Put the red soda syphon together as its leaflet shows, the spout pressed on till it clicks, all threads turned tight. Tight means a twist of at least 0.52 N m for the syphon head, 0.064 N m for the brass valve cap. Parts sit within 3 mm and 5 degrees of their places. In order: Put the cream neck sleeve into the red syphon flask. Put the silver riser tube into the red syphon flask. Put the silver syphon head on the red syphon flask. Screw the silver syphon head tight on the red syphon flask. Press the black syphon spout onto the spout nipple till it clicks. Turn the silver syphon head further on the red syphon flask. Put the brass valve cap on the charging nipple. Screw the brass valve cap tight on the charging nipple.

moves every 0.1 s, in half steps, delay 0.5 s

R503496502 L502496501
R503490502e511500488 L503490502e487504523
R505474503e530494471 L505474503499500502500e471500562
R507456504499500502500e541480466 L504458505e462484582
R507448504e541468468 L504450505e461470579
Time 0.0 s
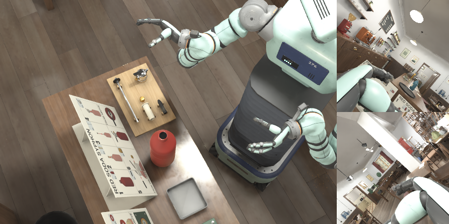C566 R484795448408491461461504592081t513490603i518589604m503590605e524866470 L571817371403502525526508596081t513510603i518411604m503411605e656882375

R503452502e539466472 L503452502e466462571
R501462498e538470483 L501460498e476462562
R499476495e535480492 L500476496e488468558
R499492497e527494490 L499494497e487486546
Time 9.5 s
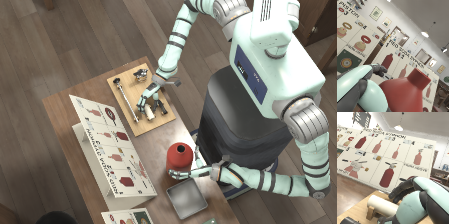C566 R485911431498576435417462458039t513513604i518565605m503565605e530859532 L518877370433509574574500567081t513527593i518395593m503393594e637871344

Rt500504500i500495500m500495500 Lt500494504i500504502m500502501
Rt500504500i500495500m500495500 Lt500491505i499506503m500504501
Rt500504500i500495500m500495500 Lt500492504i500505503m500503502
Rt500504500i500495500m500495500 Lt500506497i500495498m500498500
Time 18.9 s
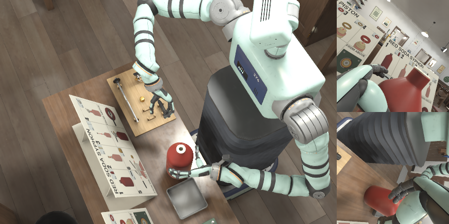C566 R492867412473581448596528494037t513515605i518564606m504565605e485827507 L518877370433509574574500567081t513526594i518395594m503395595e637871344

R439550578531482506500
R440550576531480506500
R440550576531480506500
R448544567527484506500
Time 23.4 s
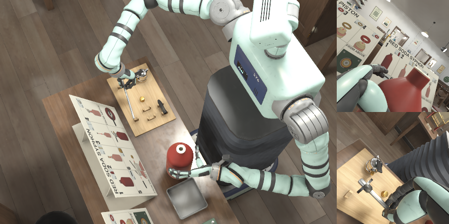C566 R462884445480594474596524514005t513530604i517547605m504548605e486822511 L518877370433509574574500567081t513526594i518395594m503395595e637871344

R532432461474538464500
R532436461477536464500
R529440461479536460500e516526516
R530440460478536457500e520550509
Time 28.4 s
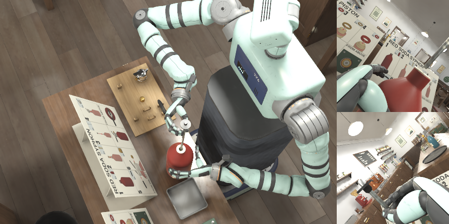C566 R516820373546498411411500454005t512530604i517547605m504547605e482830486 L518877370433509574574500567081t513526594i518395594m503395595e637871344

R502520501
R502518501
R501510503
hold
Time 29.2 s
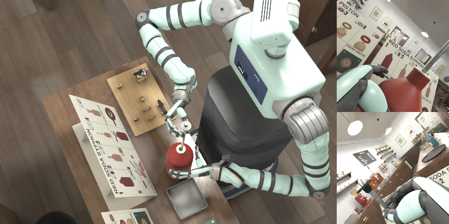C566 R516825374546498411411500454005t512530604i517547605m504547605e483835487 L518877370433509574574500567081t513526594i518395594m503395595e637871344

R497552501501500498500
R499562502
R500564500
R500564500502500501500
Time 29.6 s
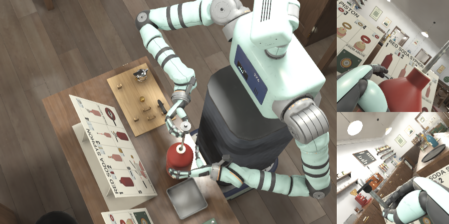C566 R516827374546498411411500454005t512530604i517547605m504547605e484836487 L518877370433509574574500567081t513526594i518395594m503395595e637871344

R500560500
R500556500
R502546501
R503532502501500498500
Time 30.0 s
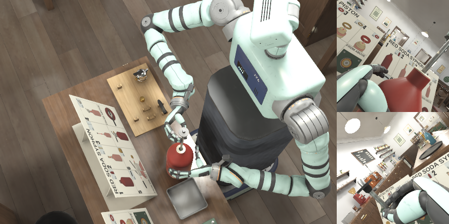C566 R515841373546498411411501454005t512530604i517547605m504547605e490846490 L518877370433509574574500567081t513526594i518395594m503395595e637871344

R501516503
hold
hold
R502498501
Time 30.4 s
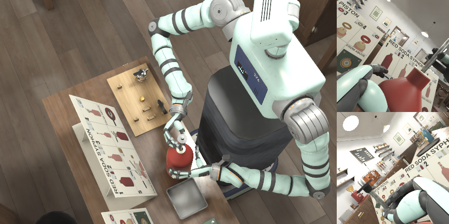C566 R515853373546499411411501454005t512530604i517547605m504547605e496854492 L518877370433509574574500567081t513526594i518395594m503395595e637871344

Rt501503500i500498500m500499500
Rt500501500i500499500m500499500
Rt500499500i500501500m500501500
hold
Rt500498500i500502500m500503500
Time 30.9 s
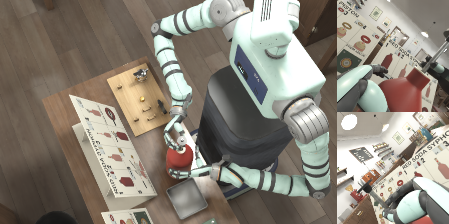C566 R515856373546499411411502454005t512530604i517547605m504547605e498856493 L518877370433509574574500567081t513526594i518395594m503395595e637871344

Rt500498500i500503500m500503500
Rt500494500i500508500m500507500
Rt501488500i500514499m500512500
Rt501484500i500519499m500516500
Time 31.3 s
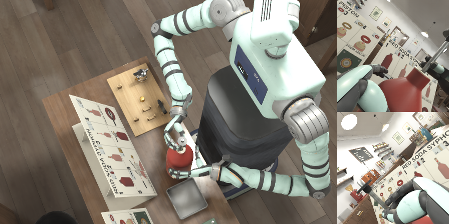C566 R515856373546499411411502454007t512528604i518547605m504548605e498856493 L518877370433509574574500567081t513526594i518395594m503395595e637871344

Rt500489500i500514500
Ri500507500
Ri500501500
Ri500499500
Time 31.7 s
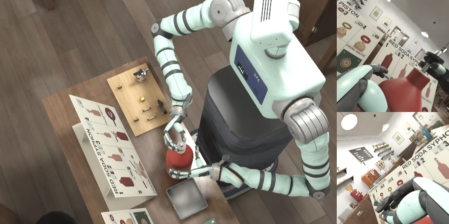C566 R515856373546499411411502454021t512522604i518556605m504556605e498856493 L518877370433509574574500567081t513526594i518395594m503395595e637871344

hold
R500494504e504504505
R489484526e497492526
R482476552500500504500t500497500i500503500m500503500
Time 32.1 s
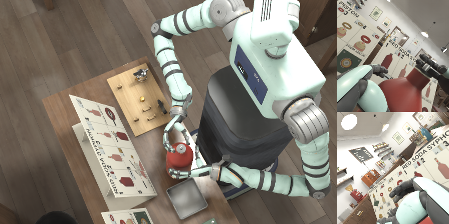C566 R515856373546499411411502454044t513511604i518569605m504567605e498856493 L518877370433509574574500567081t513526594i518395594m503395595e637871344

R496480574499500513500t500493500i500507500m500507500
R519492592499498522500t500498500i500502500m500502500
R533506600498494536500t500494500i500505500m500506500
R535516599500492544500i500504500
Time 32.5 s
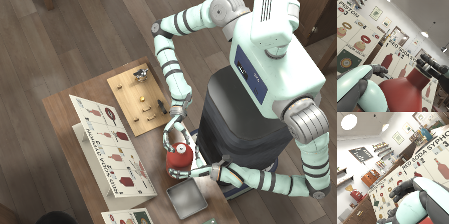C566 R514855376546499411411502454044t512511604i518568605m504568605e497855496 L518877370433509574574500567081t513526594i518395594m503395595e637871344

R526516582500488539500
R514514564499486534500e586516571
R506518554503490532500e545486554
R502520557506490534500
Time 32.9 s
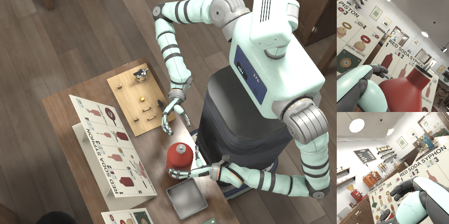C566 R516854395546507412413486453054t512506604i518573605m504572605e502851515 L518877370433509574574500567081t513526594i518395594m503395595e637871344

R496520571506480545500
R485524586506470557500
R474526589508464558500
R467526585511462557500
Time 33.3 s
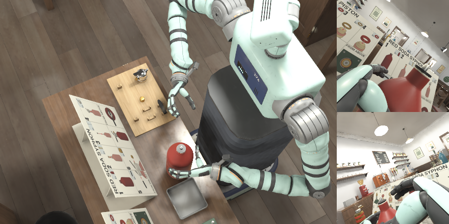C566 R519858411549522416424464446061t512503604i518576605m504576605e515848532 L518877370433509574574500567081t513526594i518395594m503395595e637871344

R461526579514462556500
R454528575516460556500
R447528571517458554500
R443528566520458553500
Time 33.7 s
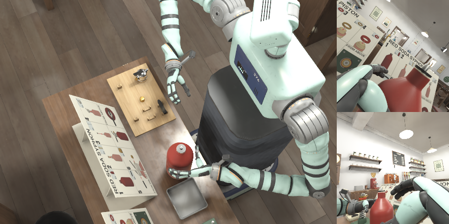C566 R516865429550547427454443432061t512502604i518576605m504576605e504820537 L518877370433509574574500567081t513526594i518395594m503395595e637871344

R437530565524458551500
R434530563528456548500
R429530559530456548500
R426528557531458546500
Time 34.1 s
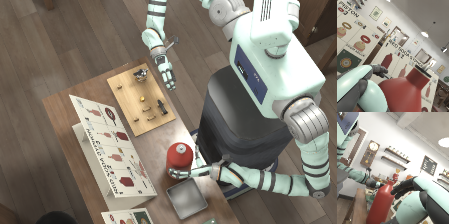C566 R506872446543574448502442419061t512502604i518576605m504576605e503806537 L518877370433509574574500567081t513526594i518395594m503395595e637871344

R424530556534458545500
R430528550534462541500
R458514529521478524500
hold
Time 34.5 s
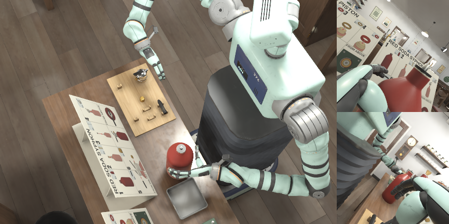C566 R490881462523594476547467418062t512502604i518576605m504576605e500801534 L518877370433509574574500567081t513526594i518395594m503395595e637871344

hold
hold
hold
hold
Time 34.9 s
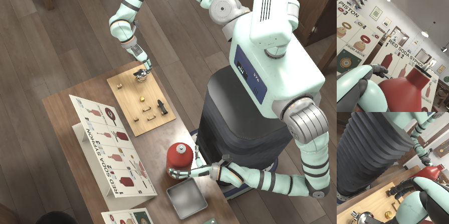C566 R476887472501600499571499429062t512502604i518576605m504576605e496800530 L518877370433509574574500567081t513526594i518395594m503395595e637871344

R504498498
hold
hold
R503502499
R503526502
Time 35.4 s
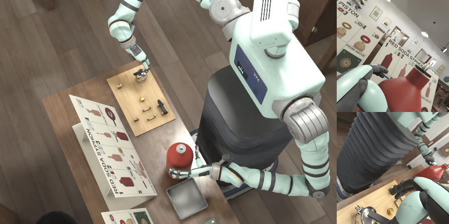C566 R476887473500600500571500430062t512502604i518576605m504576605e496800530 L518877370433509574574500567081t513526594i518395594m503395595e637871344

R503550502502498501500
R502558501
R502558501
R503554499
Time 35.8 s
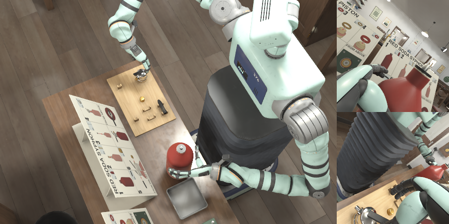C566 R476887472500600500571500430062t512502604i518576605m504576605e496801530 L518877370433509574574500567081t513526594i518395594m503395595e637871344

R503550499
R503540499
R503528499
R502514501
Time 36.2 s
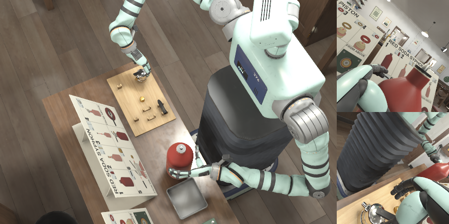C566 R476898473500600501572500430062t512502604i518576605m504576605e493808527 L518877370433509574574500567081t513526594i518395594m503395595e637871344

hold
hold
Rt500503500i500496500m500497500
Rt500505500i500494500m500495500
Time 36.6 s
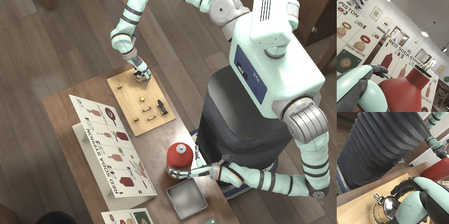C566 R476909473500600500572500430062t512502604i518576605m504576605e492815524 L518877370433509574574500567081t513526594i518395594m503395595e637871344

Rt500505500i500494500m500495500
Rt500505500i500494500m500495500
Rt500505500i500495500m500495500
Rt500505500i500495500m500495500
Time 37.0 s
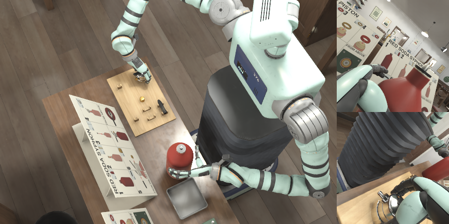C566 R476911473500600501572501430060t512503604i518576605m504576605e492815524 L518877370433509574574500567081t513526594i518395594m503395595e637871344

Rt500504500i500495500m500495500
Rt500504500i500495500m500495500
Rt500504500i500501500m500495500
Rt500503500i500498500m500499500
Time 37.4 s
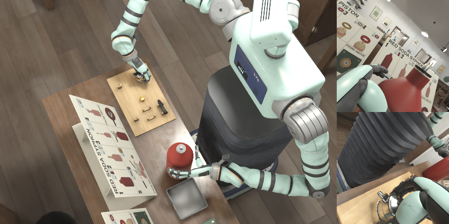C566 R476911473500600501572501430047t512509604i518568605m504569605e492815524 L518877370433509574574500567081t513526594i518395594m503395595e637871344

Rt501511498i500493499m500498499
Rt501519496i500487498m500495498
Rt502521495i500487497m500493498
Rt501522495i499485497m500491498
hold
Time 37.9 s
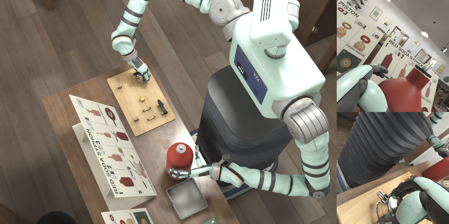C566 R476911473500600501572501430040t513512605i518565605m504565605e492815524 L518877370433509574574500567081t513526594i518395594m503395595e637871344

hold
hold
R501468498
R502436497500498500500
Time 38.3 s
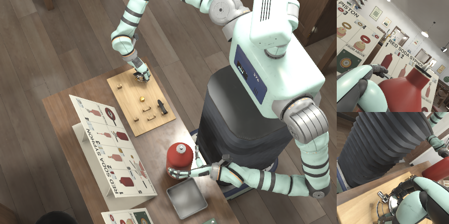C566 R476910473500600500572501430036t513514604i518563605m503564605e492815524 L518877370433509574574500567081t513526594i518395594m503395595e637871344

R509418484500492500500
R517410466500486500500e497448498
R525410445500480500500
R532414428501474498500
R534416421501470498500
R535418419500468500500
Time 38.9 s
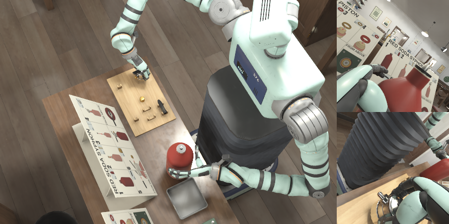C566 R476902472499600500573501431036t512514604i517562605m503564605e493808526 L518877370433509574574500567081t513526594i518395594m503395595e637871344

R536420417500468500500
R537424415501468498500
R539428412499468497500
R540434410498466499500
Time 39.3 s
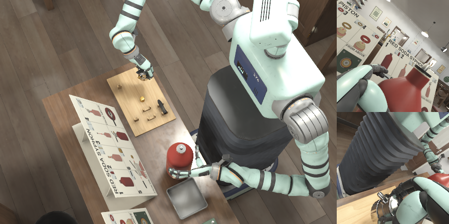C566 R482883459499600501583501445036t512514604i517562605m503564605e490800522 L518877370433509574574500567081t513526594i518395594m503395595e637872344

R541438406500464500500
R542444404500464500500
R543450402498464499500e487482382
R544456400498464499500e499478374
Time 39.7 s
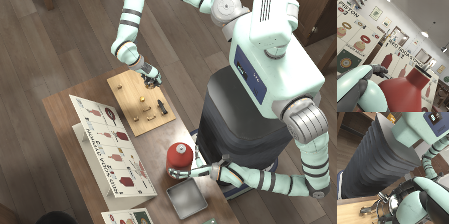C566 R489866440499600501595501467036t512514604i517562605m503564605e483796508 L518877370433509574574500567081t513526594i518395594m503395595e637872344

R546462400500462500500e509486372
R546470397500460500500e523490368
R546480397497460501500e538488367
R547488395497460501500
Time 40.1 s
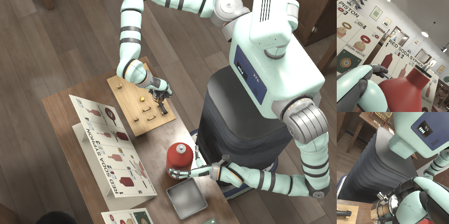C566 R498854419499600501600501495036t512514604i517562605m503564605e478792483 L518877370433509574574500567081t513526594i518395594m503395595e637871344

R545498394497460501500
R543502402497462501500
R527502442497478501500
hold
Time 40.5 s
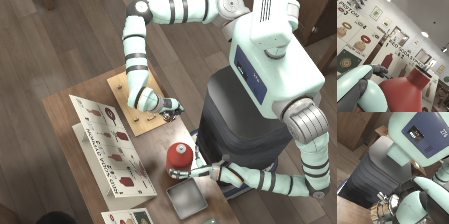C566 R507846396500600501597500525036t512514604i517562605m503564605e483789453 L518877370433509574574500567081t513526594i518395594m503395595e637871344

hold
R496496507497500501500
hold
hold
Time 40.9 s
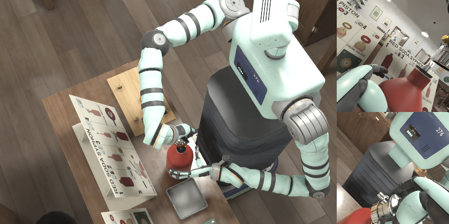C566 R517847373500600501586499552036t512514604i517562605m503564605e498789429 L518877369433509574574500567081t513526594i518395594m503395595e637871344

R502502501
R498506503
R497506505
R497506505
